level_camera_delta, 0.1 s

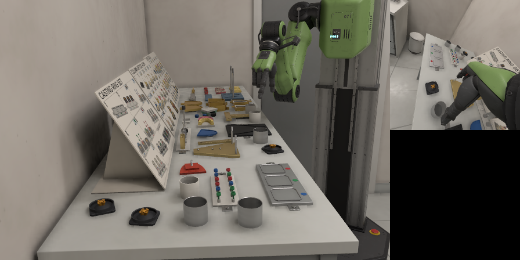R 229 225 1166, 1 100 0, -52 0 -85, 72, tips 15 -12 123, 16 105 124, 6 44 74, -10 40 66. Base. Camera 406, -1 28 96, 100 4 0

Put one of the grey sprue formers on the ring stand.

R500500501500500500499t500500500i500500500m500500500r500500500 B493500531
